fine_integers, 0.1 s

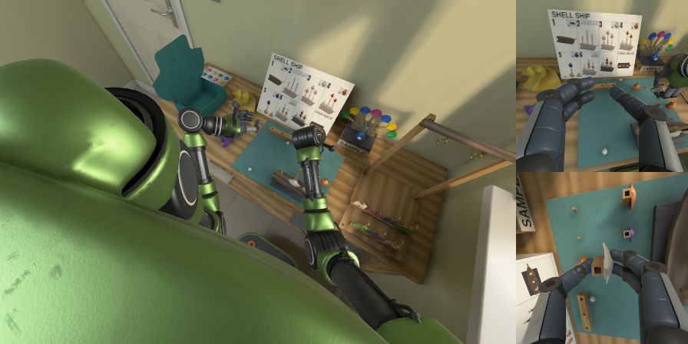R 583 62 901, 15 -19 -97, -99 -1 -15, 18, tips 0 -17 145, 12 18 146, -12 18 146. L 481 317 1065, 88 -15 -46, -17 -99 0, 21, tips 0 20 145, 12 -19 147, -12 -18 147. Base. Camera 85 36 1605, 37 24 -90, 55 -84 0
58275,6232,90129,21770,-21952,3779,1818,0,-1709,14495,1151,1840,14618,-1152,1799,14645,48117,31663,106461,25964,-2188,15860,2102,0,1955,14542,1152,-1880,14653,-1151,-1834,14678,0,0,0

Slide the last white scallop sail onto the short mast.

52848,8955,92324,22060,-22395,3585,334,0,-514,14000,1151,982,14341,-1151,858,14320,48149,31656,106451,25972,-2189,15857,2101,0,1986,14561,1152,-1906,14700,-1151,-1816,14677,5,-4,-2
